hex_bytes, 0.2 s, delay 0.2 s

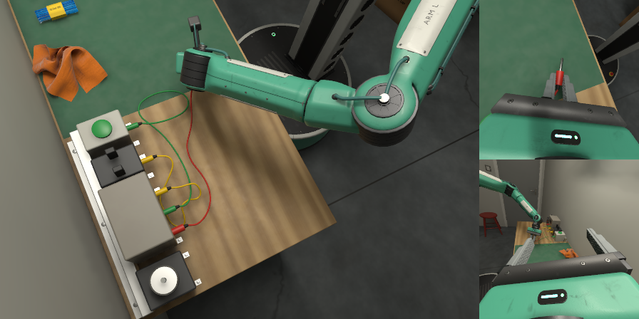R -210 488 924, 10 8 -99, -92 -38 -12, 110. L -4 851 538, 2 79 61, 100 -1 -2, 15. Base. Camera 1706, 10 95 30, 99 -11 0

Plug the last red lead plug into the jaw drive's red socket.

80080080080080080000067F7FE6379777FF618FFF800800800
